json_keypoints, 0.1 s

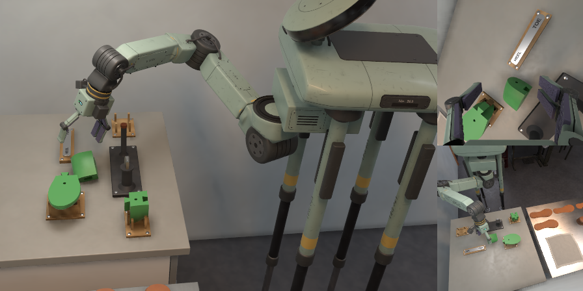R 751 -28 101, 35 2 -94, -76 -57 -30, 103. Base. Camera 584 1336 1072, -13 -80 -58, -99 9 9
{"arm": {"points": [708.8, -31.0, 213.9, 797.5, 7.1, 119.7, 703.6, -63.1, 83.1]}, "base": [0.0, 0.0, 0.000]}

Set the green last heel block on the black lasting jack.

{"arm": {"points": [722.2, -42.8, 213.9, 804.1, -2.3, 114.8, 701.3, -61.0, 81.9]}}
